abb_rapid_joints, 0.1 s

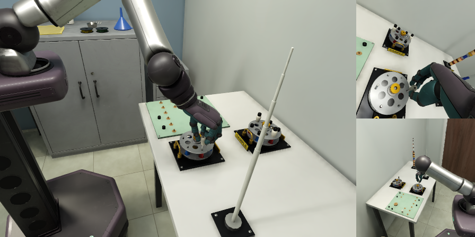R joints 8 63 -58 100 111 46 -88, 459 -387 89, 0 0 -100, 83 -56 0, 10, tips 15 33 124, 24 58 126, 6 58 125, -10 42 60, -21 40 54. Torso joints 662. Base. Camera 151 -760 486, 42 71 -57, 87 -48 4
MoveAbsJ [7.7,63.4,-58.4,100.3,110.5,46.2,-87.9], vmax, fine, tool0;
g_MoveTo 9.5;
Set_thumb [15.2,33.3,124.4];
Set_index [24.3,57.8,125.7];
Set_middle [5.8,57.9,125.0];
Set_ring [-9.5,41.8,60.1];
Set_little [-21.0,40.1,54.5];
Set_torso [662.3];
Set_base [0.0,0.0,0.0];

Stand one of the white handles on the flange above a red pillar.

MoveAbsJ [8.6,65.6,-56.8,99.9,113.8,45.9,-90.3], vmax, fine, tool0;
g_MoveTo 0.0;
Set_thumb [16.1,38.0,123.3];
Set_index [23.3,54.1,124.7];
Set_middle [5.8,56.5,124.4];
Set_ring [-9.6,41.9,60.1];
Set_little [-20.7,40.0,54.5];
Set_base [0.1,0.0,0.0];
